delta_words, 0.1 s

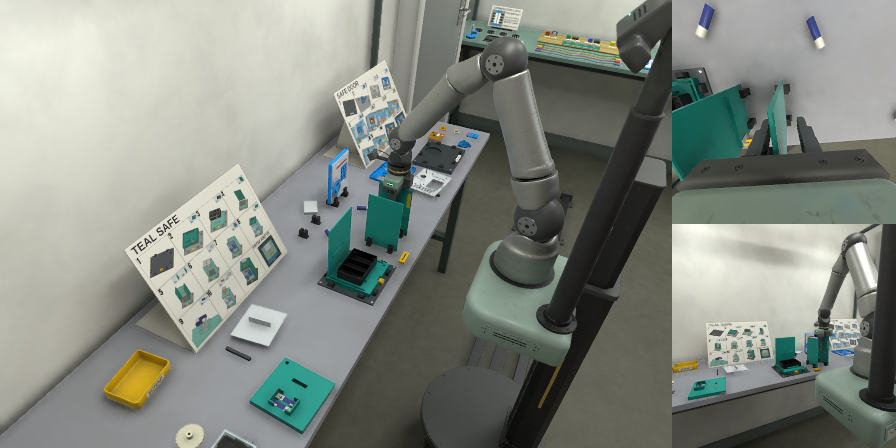R 204 883 1252, 0 100 0, 46 0 89, 36. Camera 989, 2 61 79, 100 -3 0

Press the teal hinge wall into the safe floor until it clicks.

R tipaway 0 close 36
